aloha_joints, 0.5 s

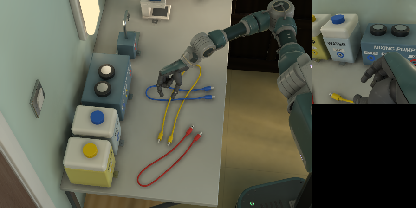R joints 123 108 -125 122 -101 40 -125, 456 -345 143, 27 59 -76, 91 -42 0, 14, tips 15 26 124, 15 67 125, 6 44 74, -10 40 66, -21 39 60. Torso joints 633. Base. Camera 651 680 1736, -8 -53 -85, -98 21 -4
[2.153, 1.890, -2.188, 2.122, -1.755, 0.691, -2.184, 0.15, 0.015, 0.026, 0.124, 0.015, 0.067, 0.125, 0.006, 0.044, 0.074, -0.010, 0.040, 0.066, -0.021, 0.039, 0.060, 0.633, 0.000, 0.000, 0.000]

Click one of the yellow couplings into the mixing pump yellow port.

[1.858, 1.678, -2.246, 2.145, -2.416, 0.447, -1.448, 0.15, 0.015, 0.026, 0.124, 0.015, 0.068, 0.125, 0.006, 0.044, 0.074, -0.010, 0.040, 0.066, -0.021, 0.039, 0.060, 0.632, 0.000, 0.000, 0.000]
